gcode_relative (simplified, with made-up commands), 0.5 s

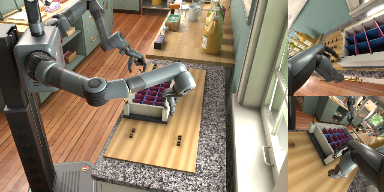R 634 -274 115, -1 0 -100, -15 99 0, 39, tips 17 8 124, 27 83 125, 6 44 75, -13 40 66. L 530 129 116, 1 1 -100, -99 -17 -1, 40, tips 17 -8 123, 27 -85 125, 6 -44 75, -13 -40 67. Base. Camera 375 -1301 874, 11 83 -55, 99 -13 0

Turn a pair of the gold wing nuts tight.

T1 G91 G1 X21.8 Y-9.2 Z-0.1 A0.0 B0.0 C0.0 S38.4
T2 G91 G1 X-15.3 Y-14.7 Z-0.4 A0.0 B0.0 C0.0 S38.7
T2 M100 (index) -1.1 2.0 -0.1
